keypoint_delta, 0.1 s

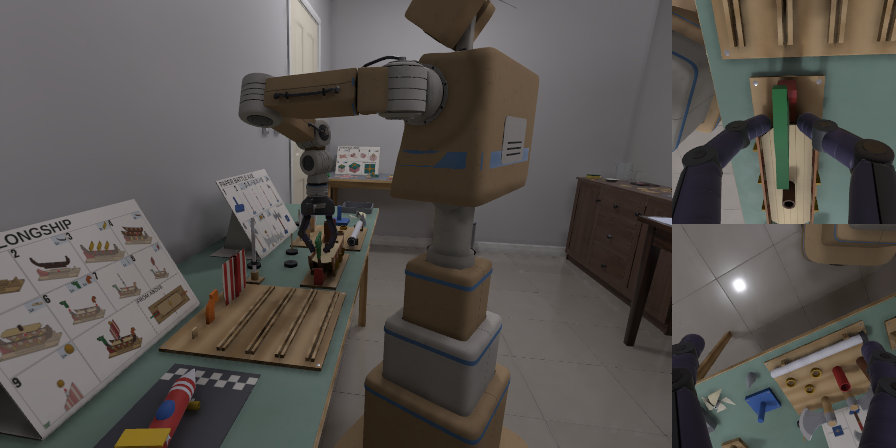R 299 109 1393, 0 100 0, -63 0 -78, 126, tips 0 -74 146, 0 74 147. L -42 315 959, 4 100 -2, -99 4 16, 21, tips 0 19 146, 0 -18 146. Base. Camera 423, 0 25 97, 100 -2 0

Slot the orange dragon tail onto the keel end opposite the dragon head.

R500500500i500500500 L499474499496501501505501500i500500500 B500500500
